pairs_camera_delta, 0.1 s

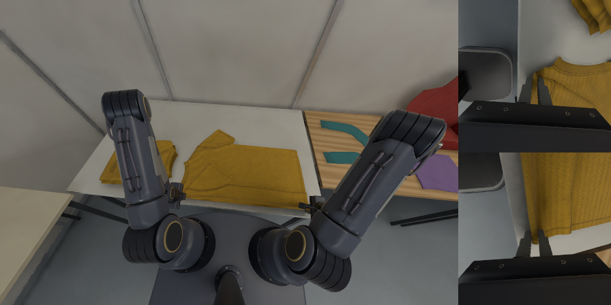R 381 275 742, 2 32 95, 10 -94 31, 13. L -240 225 775, 3 33 95, 9 -94 32, 11. Base. Head 6 56. Camera 795, 0 -56 -83

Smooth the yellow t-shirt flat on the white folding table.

R: position x=-1 y=+0 z=-3 rotation rx=-0.5 ry=+0.4 rz=-0.3 grip=+12 | L: position x=-1 y=+0 z=-3 rotation rx=+0.0 ry=+0.0 rz=+0.0 grip=+15 | base forward=+0 left=+0 turn_left=+0.0
